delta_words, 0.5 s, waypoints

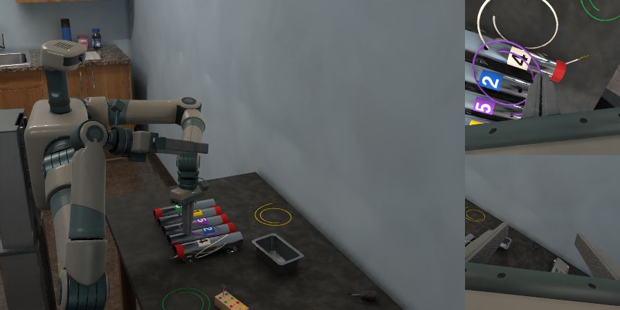R -99 510 1193, 84 29 47, 55 -36 -75, 128. L -140 974 1546, -2 99 -10, -61 -9 -79, 1. Base. Camera 1085, 1 40 92, 100 -2 0

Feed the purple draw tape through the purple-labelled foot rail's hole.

R right 0 tipaway 0 L left 12 down 8 away 44 tipnear 4 cw 15 tipright 11 close 1 B500500500
